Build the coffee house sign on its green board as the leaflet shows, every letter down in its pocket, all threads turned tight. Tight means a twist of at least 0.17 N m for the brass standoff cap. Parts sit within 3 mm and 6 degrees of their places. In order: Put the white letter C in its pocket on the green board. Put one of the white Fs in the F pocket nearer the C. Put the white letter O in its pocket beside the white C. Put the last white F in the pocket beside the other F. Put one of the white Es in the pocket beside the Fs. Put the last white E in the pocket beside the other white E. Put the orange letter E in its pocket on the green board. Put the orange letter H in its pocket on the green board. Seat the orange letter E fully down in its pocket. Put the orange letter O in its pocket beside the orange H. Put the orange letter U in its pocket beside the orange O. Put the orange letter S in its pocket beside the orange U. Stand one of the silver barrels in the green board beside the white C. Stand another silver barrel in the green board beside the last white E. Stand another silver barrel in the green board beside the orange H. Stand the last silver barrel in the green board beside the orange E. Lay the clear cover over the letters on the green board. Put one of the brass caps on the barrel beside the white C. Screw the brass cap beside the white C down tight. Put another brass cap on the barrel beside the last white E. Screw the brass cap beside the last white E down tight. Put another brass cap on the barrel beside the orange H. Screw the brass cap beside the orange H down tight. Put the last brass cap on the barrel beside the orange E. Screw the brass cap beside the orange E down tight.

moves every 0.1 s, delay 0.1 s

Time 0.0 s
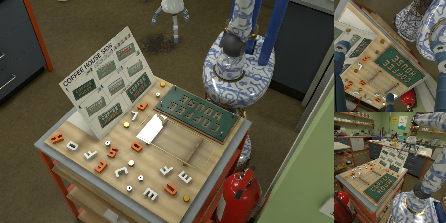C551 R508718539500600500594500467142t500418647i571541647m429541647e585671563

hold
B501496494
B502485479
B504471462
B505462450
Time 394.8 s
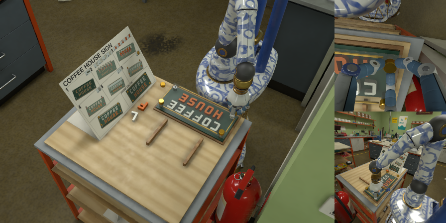C551 R577783476501600500552500415019t500481646i516508646m486509646e575671541

R500500500500544501500t500517491i479489487m519488487
R500500500501545501500t500519490i477488485m521486485
R500499500501545500500t500521489i474486483m524485483
R500499500500545500500t500522488i473486481m525484481
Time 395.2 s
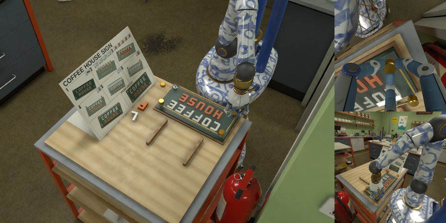C551 R577784476500600501489501401019t500482646i515508646m486509646e576671541

R500500500500545500500i474486482
R500500500500544500500
R500499500501538500500
R500499500501530500500
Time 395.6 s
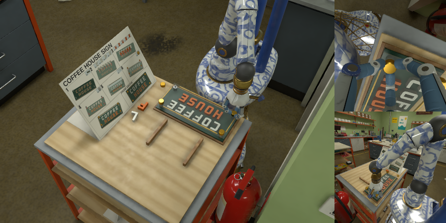C551 R576784477501600500430501429018t500482646i515508645m486509646e576671541

R501500500500526501500t500519490i477487485m522485484
R500499500500526501500t500515493i482491490m517487489
R500499500500527500500t500517491i479489487m520486486
R501500500500527500500t500516492i480490489m518487488
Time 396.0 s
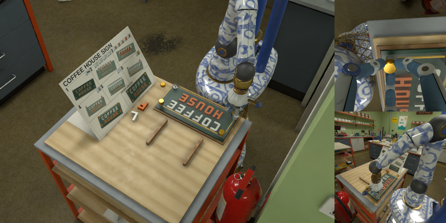C551 R576784477500600501407500463019t500482646i515508646m486509646e576671541

R500500500501526500500i480490488m519486487e506500499
R500499499501526500500t500519490i477489486m521484485
R501500499500526500500t500521488i475488483m523483482
R500500499500526500500t500522488i473487482m524481481
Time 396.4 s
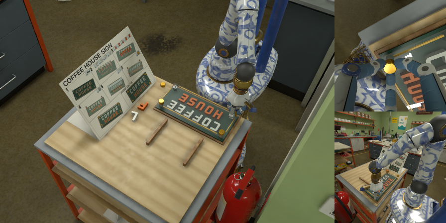C551 R576784477501600501400501502019t500482646i515508646m486509646e577671540

R500499499500527500500
R500499499500526501500
R500500499500519500500
R500500499500512500500i472491483m522478481
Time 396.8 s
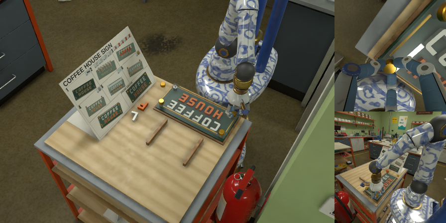C551 R577784477500600501408500539018t500482646i516505645m487512646e577671541

R500499499500510500500
R500499500501509500500i471493482m521475480
R500500500500509500500
R500500500500509500500i470495483m520473480
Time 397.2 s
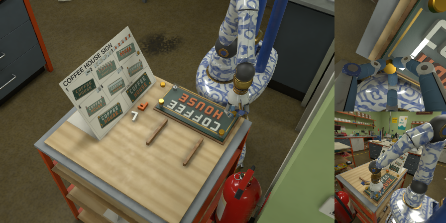C551 R577784477501600501414500552018t500483645i516504645m488513646e577671540

R500499500500509500500
R500499500500509500500
R500500500500498500500i470495483m519472480
hold
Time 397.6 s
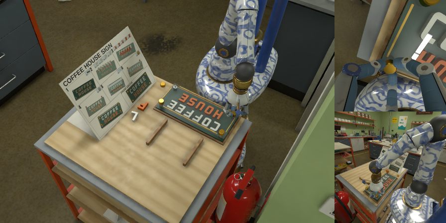C551 R576784477501600501421501561018t500483645i516505645m488512646e576671541

hold
Ri471495483m520472479
hold
Rt500515492i480494489m518481485
Rt500505498i494498497m505494497
Rt500499500i501499500m499500500
Rt500499500i501500500m498500500
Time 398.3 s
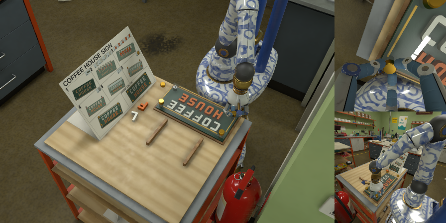C551 R577784477501600501418500557020t500482646i515508646m487513646e577671540

Rt500498500i501501500m498500500
Rt500498500i501501500m498500500
Rt500494500i506504500m493502500
Ri507505500m492501500
Ri505504500m494500500
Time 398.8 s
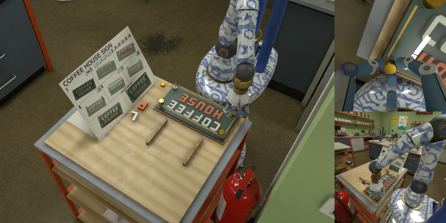C551 R577784477501600501418500557027t500478646i518509646m483514646e577671540

Rt500498500
hold
R500499500
R500496500
R499488501500499500500t500500501
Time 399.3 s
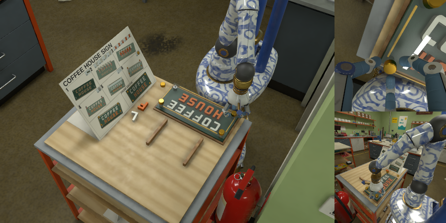C551 R577784477501600501418500557037t500473646i523513646m477514646e577671540

R495483504500495500500
R484485511500484500500m499500500
R474490517500474500500i500500501
R468495522500467500500e447509527
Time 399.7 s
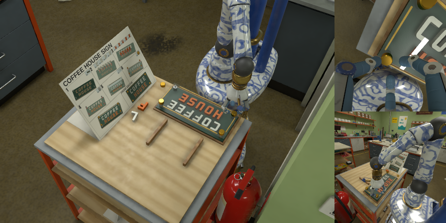C551 R573778479501600501412500548037t500473647i523513646m477514646e565671546

R465498524500464500500e446514530
R463500525500463500500e450518532
R463500525500463500500e455522534
R464500525500463501500e459526535
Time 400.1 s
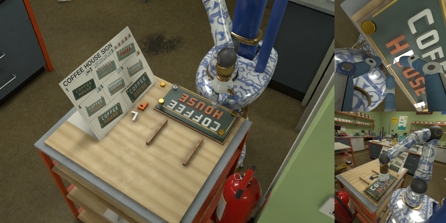C551 R558776489501600500400501498038t500473647i523513647m476514646e541677559

R464500525500462501500e462530536
R463500524500462501500e466534536
R463500524500463501500e471536535
R463500525500463501500e476538534
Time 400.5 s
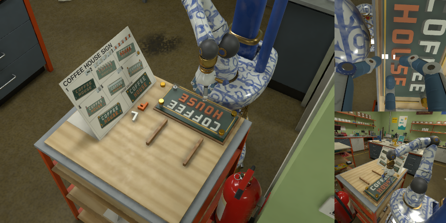C551 R541776499501600500417501445038t500473647i523513647m476514646e523691576

R463500525500463501500e481539532
R463500524501463502500e485539529
R463500524501463502500e489538527
R463500524501462501500
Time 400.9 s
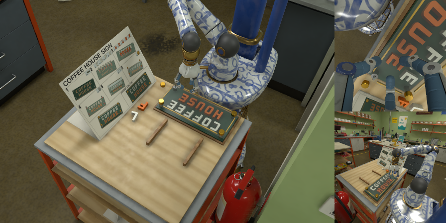C551 R525776510501600499458500409038t500473647i523513647m476514646e514709591

R463500525501462501500e506518523
R463500525500463502500e517502520
R465502524500465502500e518497518
R470511520501470502500e511500512
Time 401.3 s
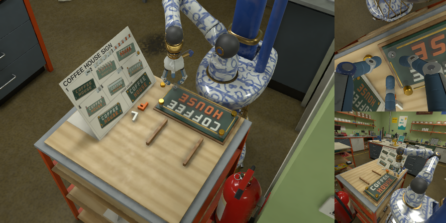C551 R509777521501600499513499401038t500473647i523513647m476514646e515719602

R478519514501477501500e507500507
R489520507500488501500e504501504
R497517503500496501500e500503502
R500510501
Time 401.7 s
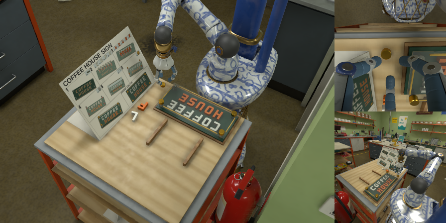C551 R499783527501600500545499411038t500473647i523513647m476514646e519720606

hold
hold
R500501501
R498507504e505495501
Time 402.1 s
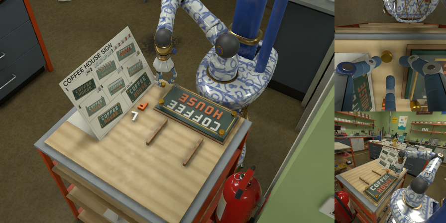C551 R499786527500600500546500411038t500473647i523513647m476514646e518720606

R497514507e508492502
R499516506e505496501
R500513502
R500507500
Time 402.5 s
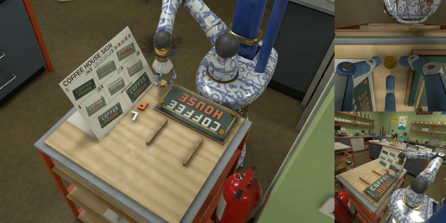C551 R498791529500600500546500411038t500473647i523513647m476514646e520719607

R500502500
hold
hold
Rt500504500i497498500m502499501
Rt500506500i495497500m504498501
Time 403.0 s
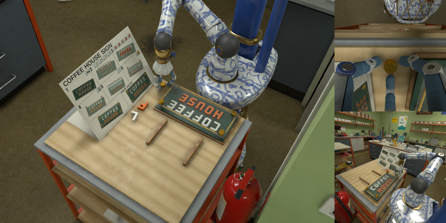C551 R498793529500600500546500411038t500474647i523513647m476514646e520719607

Rt500506500i495497500m504498500
Rt500506500i494497500m505497500
Rt500506500i494497500m505497500
Rt500506500i494497500m505497500
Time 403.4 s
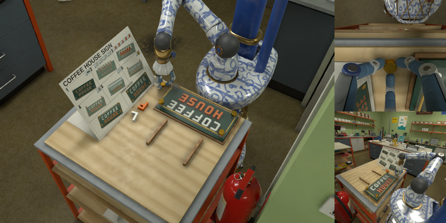C551 R498793529500600500546500411025t500481647i517510647m481511647e520719607

Rt500500499i499499499m505497499
Rt500505498i494496497m505497498
Rt500510495i488493493m511494494
Rt500512495i486492493m512493494
Rm512493494
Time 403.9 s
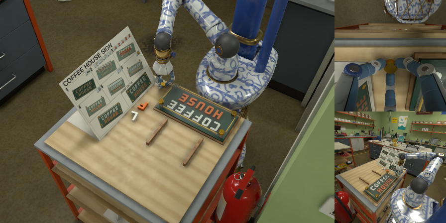C551 R498793529500600500546500411020t500483647i516509647m484510647e520719607

hold
hold
R500491500500499500500
R502482499500497500500
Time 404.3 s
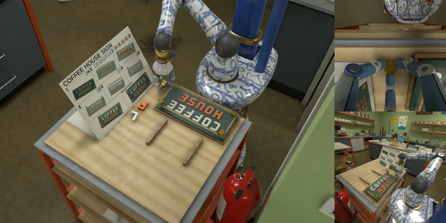C551 R498793529500600500546500411020t500483647i515509647m484510647e520719607

R507478495500488500500
R514478490500478500500t500511495i486491493m513492493e496500496
R520481483500471500500t500512494i485490491m514492492e489503492
R523486479499467500500t500513494i483490491m516491491e485504487
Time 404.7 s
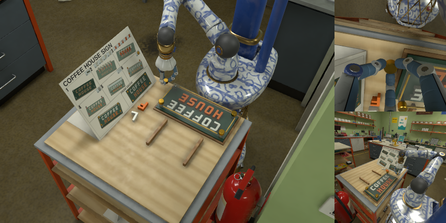C551 R502783526500600500565500424020t500483647i515509647m484509647e521717606

R522490481499468500500t500514493i482489490m517490490e485505487
R519492486500472500500e486506489
R513497491500479499500e491504493
R508501494499486499500t500512495i485491492m514491493e498498496
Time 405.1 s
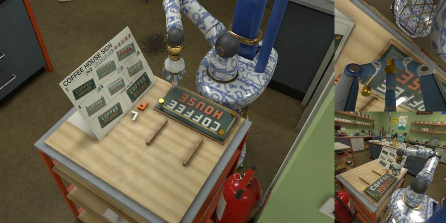C551 R511779519499600499592500461019t500484647i515509647m484510647e515719601

R505502498t500510496i487493494m511493494e502496500
R502501499500498500500
hold
Ri487492493
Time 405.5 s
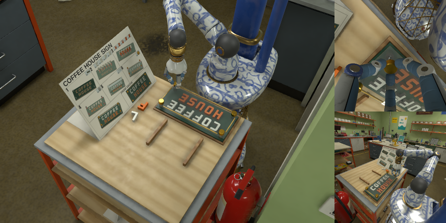C551 R513780518500600499595500469020t500483647i515509647m484510647e514718600

R500499501
R499500504
R498501506
R498500504
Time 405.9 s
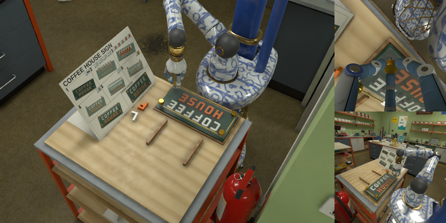C551 R513780519500600499595500469020t500483647i515509647m484510647e515718601

hold
R500500500
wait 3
R499500500
R499502500
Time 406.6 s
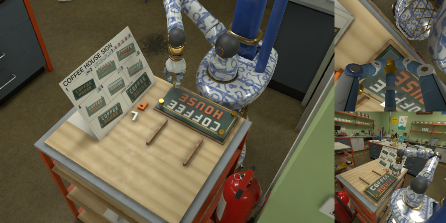C551 R512780519500600499595500469020t500483647i515509647m484510647e515719602

R500504500
R501504500
R500504500
R500504500
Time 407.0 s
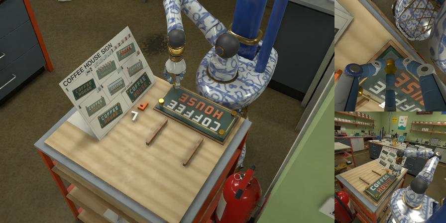C551 R512781519500600499595500469020t500483647i515509647m484510647e515719602

R500504500
R500503500
Rt500510495i487491493m513492493
R500500500t500512494i484490491m515490491
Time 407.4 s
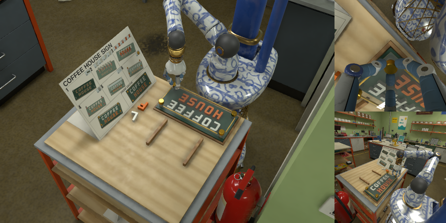C551 R512783519500600499595500469019t500484647i515509647m484510646e515719602

hold
hold
Rm515491492
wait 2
R500500500500514500500t500510496i488492493m512493494
R500500500500529499500
R500500500500542499500i486492493m512491494e514479498
R499500501500550499500t500512495i484492492m513490493
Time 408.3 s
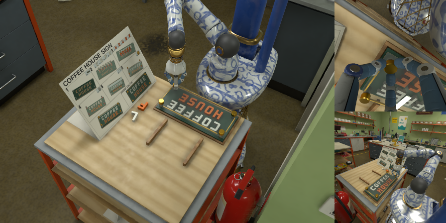C551 R512783519500600499582499443020t500483647i516508647m484510646e517715601

R500500501500554499500t500513493i482491490m515489491e520471494
R500500500500555499500i481491490m515488491
R499500500500555499500e521471489
R499500500500555499500
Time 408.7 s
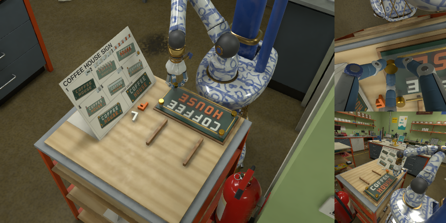C551 R512783520500600499515499401019t500484646i516508647m485510646e526703599

R499500500500555499500e524472485
R499500500500555499500
R499500501500554499500e526473480
R499500501500554499500
